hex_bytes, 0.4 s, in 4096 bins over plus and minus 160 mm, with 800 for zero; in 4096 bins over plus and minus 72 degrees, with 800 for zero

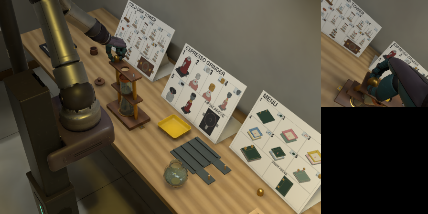R -201 1088 1596, 0 100 0, 79 0 61, 18, tips 15 28 124, 23 60 125, 6 62 125, -10 43 56, -22 42 51. Base. Camera 1377, 0 65 76, 100 0 0

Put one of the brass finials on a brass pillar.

7F77FA80580580BCD7F848037FB80280C8068027FE81480E800800800800800800800800800
